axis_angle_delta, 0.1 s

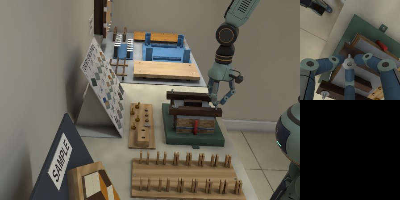R 335 -54 139, 1 0 -100, 99 14 1, 19, tips 0 -20 145, 15 8 146, -14 8 146. Base. Camera 471 1237 671, 8 -92 -40, -99 -11 7

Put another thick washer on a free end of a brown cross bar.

position: 0.0 0.0 -1.0; rotation: -0.12 -0.99 -0.03 0.1; gripper: 0.4; thumb: 0.0 0.8 -0.3; index: -1.3 -0.5 -0.6; middle: 1.3 -0.5 -0.6
